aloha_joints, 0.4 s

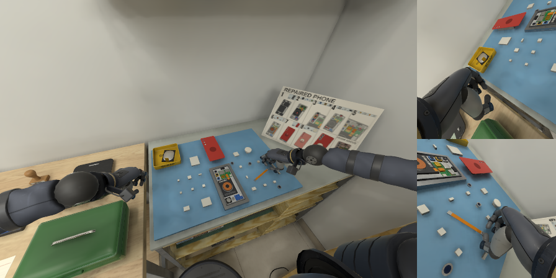R joints 95 90 -123 112 76 -23 2, 447 -396 902, 6 2 -100, 91 41 6, 4, tips 18 33 106, 18 61 107, 6 43 74, -10 40 66, -21 39 60. L joints 82 63 -99 133 46 -57 57, 440 168 969, 0 0 -100, -90 43 0, 6, tips 18 -32 106, 18 -61 108, 7 -43 74, -10 -40 66, -21 -39 59. Torso joints 740. Base. Camera 131 -20 1458, 71 -18 -68, -24 -97 0
[1.436, 1.100, -1.719, 2.323, 0.803, -1.003, 0.994, 0.06, 0.018, -0.032, 0.106, 0.018, -0.061, 0.108, 0.007, -0.043, 0.074, -0.010, -0.040, 0.066, -0.021, -0.039, 0.059, 1.651, 1.571, -2.149, 1.959, 1.332, -0.407, 0.044, 0.04, 0.018, 0.033, 0.106, 0.018, 0.061, 0.107, 0.006, 0.043, 0.074, -0.010, 0.040, 0.066, -0.021, 0.039, 0.060, 0.740, 0.000, 0.000, 0.000]

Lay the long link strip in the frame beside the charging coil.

[1.436, 1.100, -1.719, 2.323, 0.803, -1.003, 0.994, 0.06, 0.018, -0.032, 0.106, 0.018, -0.061, 0.108, 0.007, -0.044, 0.073, -0.010, -0.040, 0.065, -0.021, -0.039, 0.060, 1.624, 1.547, -2.164, 1.937, 1.301, -0.362, 0.072, 0.04, 0.018, 0.034, 0.106, 0.018, 0.061, 0.108, 0.006, 0.043, 0.074, -0.010, 0.040, 0.066, -0.021, 0.039, 0.060, 0.740, 0.000, 0.000, 0.000]
